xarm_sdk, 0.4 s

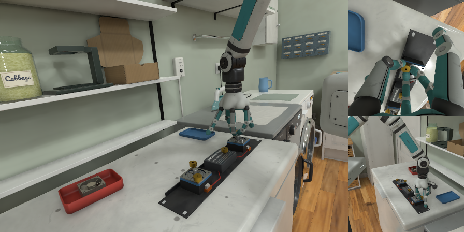R 580 76 58, 0 0 -100, -100 7 0, 16, tips 0 -15 145, 89 -29 145, 9 13 146, -10 14 145, -95 -31 143. Base. Camera -27 470 313, 94 -25 -24, -29 -95 -11
arm.set_servo_cartesian([580.0, 75.6, 58.3, -180.0, 0.2, -94.0])
arm.set_gripper_position(84)
arm.move_thumb(0.0, -14.8, 145.2)
arm.move_index(89.1, -28.6, 145.2)
arm.move_middle(9.2, 12.9, 146.0)
arm.move_ring(-9.6, 13.7, 145.5)
arm.move_little(-95.0, -30.9, 143.2)
base.move(0.0, 0.0, 0.0)

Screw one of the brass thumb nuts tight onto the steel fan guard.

arm.set_servo_cartesian([579.6, 76.0, 55.4, -180.0, 0.1, -105.0])
arm.set_gripper_position(4)
arm.move_thumb(0.0, -2.1, 138.2)
arm.move_index(88.8, -28.4, 145.3)
arm.move_middle(1.1, 2.0, 139.0)
arm.move_ring(-1.7, 4.6, 139.4)
arm.move_little(-99.4, -32.4, 139.3)
